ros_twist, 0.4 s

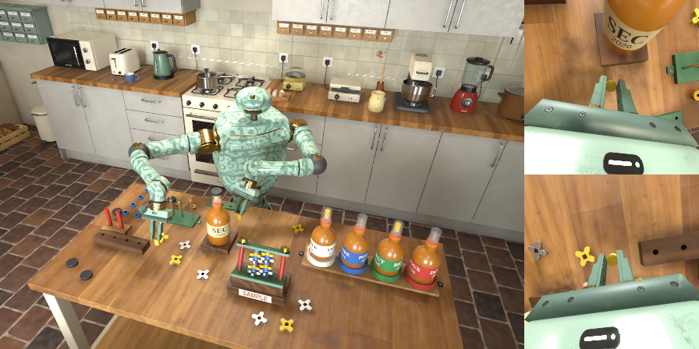R 489 -536 105, 33 -21 -92, -55 -84 -1, 19. L 433 -169 104, 30 -43 -85, -81 -58 1, 19. Base. Camera 1632 -489 1106, -79 28 -54, 32 95 2

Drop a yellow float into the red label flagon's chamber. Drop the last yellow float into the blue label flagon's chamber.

right_twist: {linear: {x: -0.008, y: 0.136, z: 0.176}, angular: {x: -0.02, y: 0.01, z: 0.29}}
right_gripper: {position: 0.014}
left_twist: {linear: {x: 0.066, y: 0.164, z: 0.142}, angular: {x: 0.01, y: 0.00, z: 0.26}}
left_gripper: {position: 0.014}
cmd_vel: {linear: {x: 0.000, y: 0.000}, angular: {z: 0.000}}
